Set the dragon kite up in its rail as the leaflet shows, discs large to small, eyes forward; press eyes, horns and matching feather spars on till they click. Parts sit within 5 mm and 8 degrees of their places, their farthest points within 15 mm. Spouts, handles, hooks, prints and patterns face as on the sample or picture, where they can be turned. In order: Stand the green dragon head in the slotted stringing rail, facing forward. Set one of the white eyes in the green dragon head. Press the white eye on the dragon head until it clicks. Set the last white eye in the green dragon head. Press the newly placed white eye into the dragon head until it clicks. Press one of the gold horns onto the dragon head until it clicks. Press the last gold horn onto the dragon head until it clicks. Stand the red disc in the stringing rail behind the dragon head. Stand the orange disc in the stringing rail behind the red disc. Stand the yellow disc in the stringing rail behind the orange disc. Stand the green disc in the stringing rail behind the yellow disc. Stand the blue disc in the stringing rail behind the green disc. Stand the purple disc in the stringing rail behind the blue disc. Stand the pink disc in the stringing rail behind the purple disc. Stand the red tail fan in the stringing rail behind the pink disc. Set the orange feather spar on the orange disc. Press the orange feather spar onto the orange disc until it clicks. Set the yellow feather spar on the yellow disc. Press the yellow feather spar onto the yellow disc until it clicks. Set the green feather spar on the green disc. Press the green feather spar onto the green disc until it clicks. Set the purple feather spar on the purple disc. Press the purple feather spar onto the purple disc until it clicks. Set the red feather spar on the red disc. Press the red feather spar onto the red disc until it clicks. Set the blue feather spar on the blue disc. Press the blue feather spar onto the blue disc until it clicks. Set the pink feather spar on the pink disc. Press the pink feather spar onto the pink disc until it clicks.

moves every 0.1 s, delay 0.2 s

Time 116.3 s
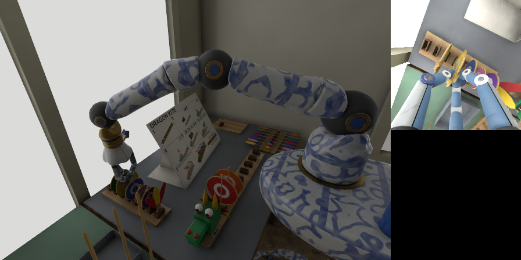C528 R436620391500599514584508446001t500490647i506505647m494505646e512529381

R500492500
R500485500
R501480500500502500500
R501478500499504500500
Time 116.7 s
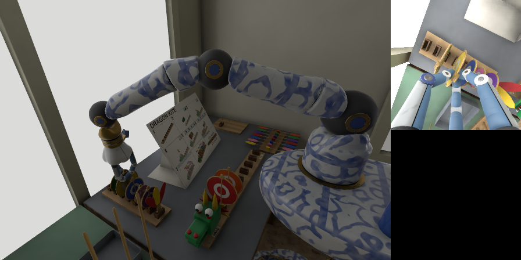C528 R436619391500599514584508446001t500490647i506505646m494505646e512529381

R502476501499506500500
R503474502499508500500
R504474503499509500500
R505477504499509500500
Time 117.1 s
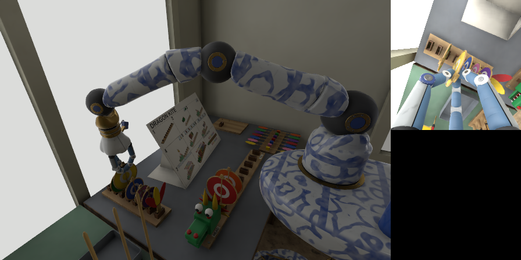C528 R436610391500599513581507442001t500490647i506505646m494505646e514524381

R506480504499508500500
R507484504499507500500
R508486504500506500500
R508488504500505500500
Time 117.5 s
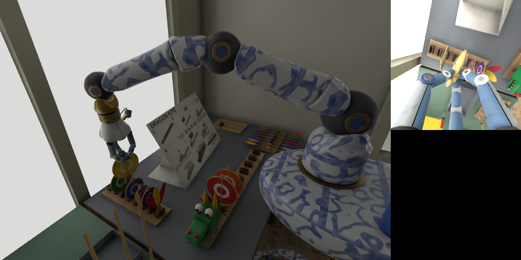C528 R438600393501599512573507432001t500490647i506505646m494505646e517519381

R511488505499506500500e508485499
R514487507499508500500e511482500
R521486508499510500500
R528486510499512500500
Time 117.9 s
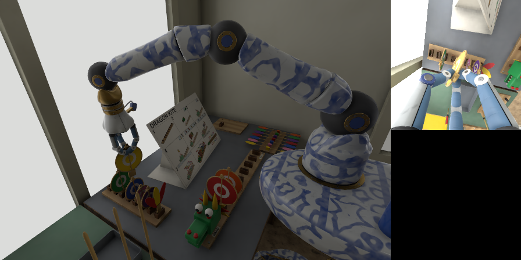C528 R442594395502599511566507426001t500490647i506505646m494505646e520513382

R537489513499515500500
R545492513498517500500
R549497512498518500500i492492494m508492494
R550501510499519499500
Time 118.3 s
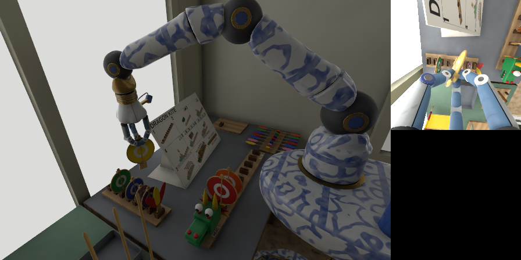C528 R453589399503600509552506415001t500490647i506505646m494505646e528501383

R551504508499519499500
R550505506498519499500
R550507505498519499500
R550509504499519499500
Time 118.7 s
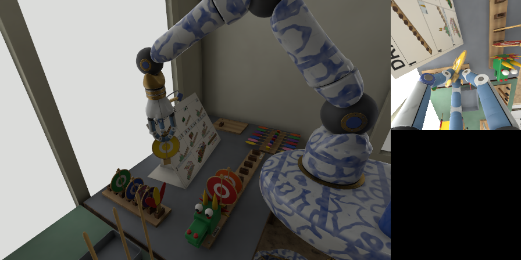C528 R475589403505600506527505404001t500489647i506505646m494505646e542488384

R550510502499519498500
R550510500499519498500
R550511499499519498500t500511494
R549513497499519498500
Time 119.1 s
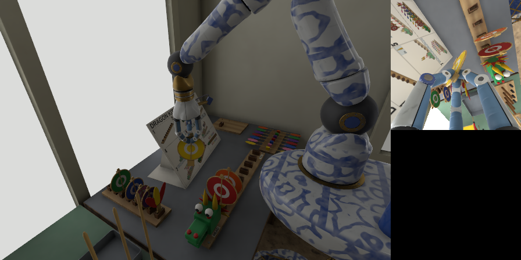C528 R496593405507600503499503400001t500489647i506505646m494505646e554481382

R548515496499518498500
R546517495500518498500
R538518494500516498500
R529519494500513498500
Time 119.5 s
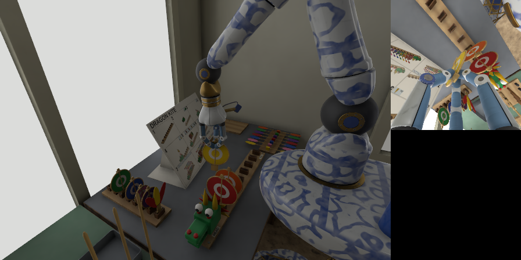C528 R518598403509600499471502404001t500490647i506505646m494505646e563477380

R519518496500510498500
R512516497500508498500
R506514499500506499500
R502512500500504499500
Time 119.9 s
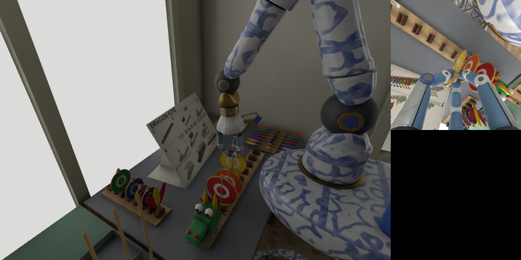C528 R531606401511599498452503412001t500490647i506505646m494505646e564476381

R501507500
R500502500500501500500
Rt501511494m507492495
hold
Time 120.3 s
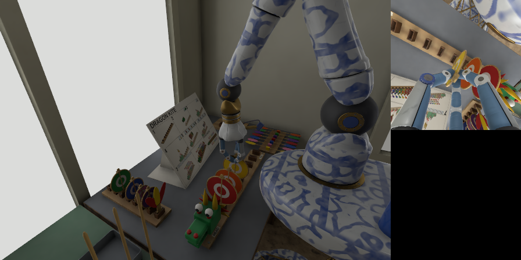C528 R532611401512599497446504416001t500490647i506505646m494505646e560478382

hold
R499502501502500499500
R498505502504500498500
R499509501
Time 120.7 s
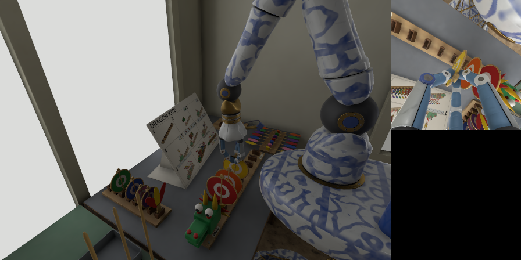C528 R533611401512599497446504416001t500489647i506505646m494505646e560478383

R500511500
R501511500
R500511500
R500511500
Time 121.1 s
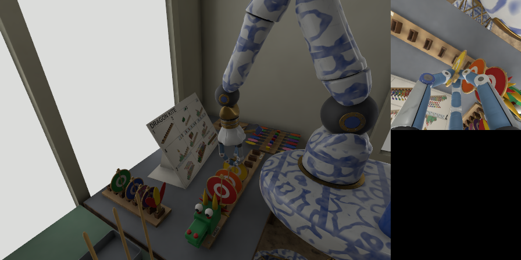C528 R532615401514599500446508416001t500489647i506505646m494505646e556480383

R500509500
R500505500
hold
hold
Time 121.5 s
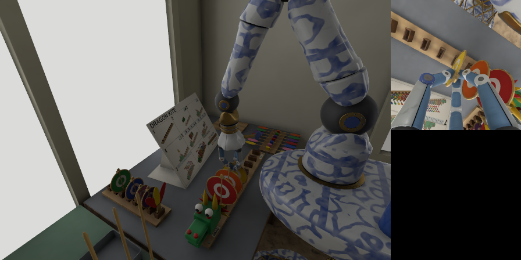C528 R532620401514599500446508416001t500489647i506505646m494505646e552482384

Rt501509496i494494496m505494497
Rt500503499i498498499m502498499
Rt500499500i501500500m499500500
Rt500499500i501501500m499501500
Rt500498499i502501499m498501499
Rt500498499m498501499
Rt500495500i506503500m494503500
R500500500t500493500i508504501m492504501
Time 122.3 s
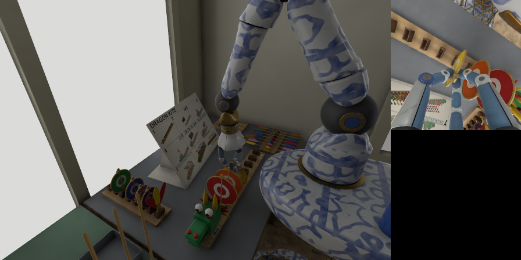C528 R532620401514599500446508416005t500487647i508506647m492506647e552483384

Rt500496500
hold
Rm498500500
Ri501500500
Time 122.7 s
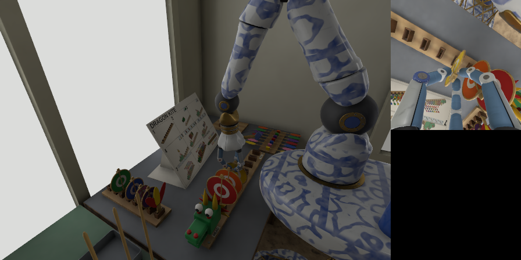C528 R532620401514599500446508416019t500481647i514509647m486509647e552483385

R500498500
R500491500e506495493
R500483500
R500480500
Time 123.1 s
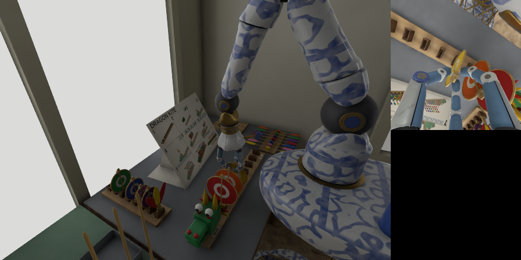C528 R532620401514599500446508416022t500481647i516510647m484509647e552483384

R499481501
R492485501
R483489502
R470493502501503501500
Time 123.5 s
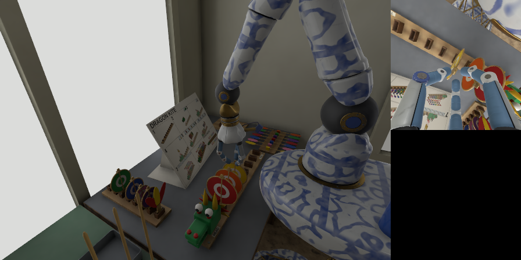C528 R532612401514599500446508416022t500481647i516510647m484509647e558479381

R458495502503505502500
R451496500504506503500
R448497499504508504500
R448499498503508504500
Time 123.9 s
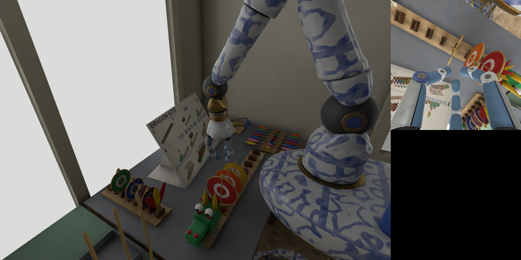C528 R520608402513599502443509418022t500481647i516510647m484509647e555480380

R446499497503508504500
R446500496504508505500
R448501495504507505500
R448501495503507505500
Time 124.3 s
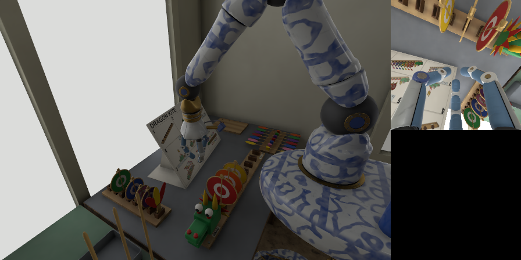C528 R497608401509599505433510426022t500481647i516510647m484509647e544486378

R447501495503508505500
R447501495503508505500
R448501494503508505500
R447501495503508506500e475529488
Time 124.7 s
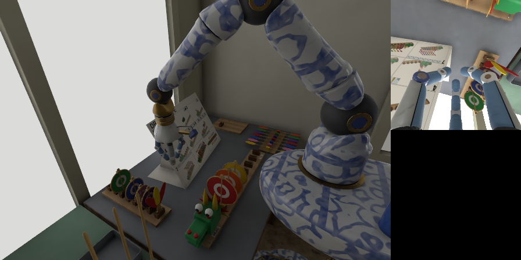C528 R474608400504599510425509435022t500481647i516510647m484509647e533495375

R447502495504507506500e475532489
R447502495504507506500e475536493
R449503496503507505500e476540496
R455505497502506505500e479542498
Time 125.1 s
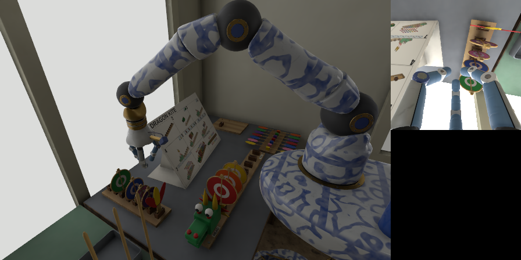C528 R451609397499599514417507444022t500481647i516510647m484509647e522507371

R463506499502505505500
R476507500501504504500
R488507501
R495505501
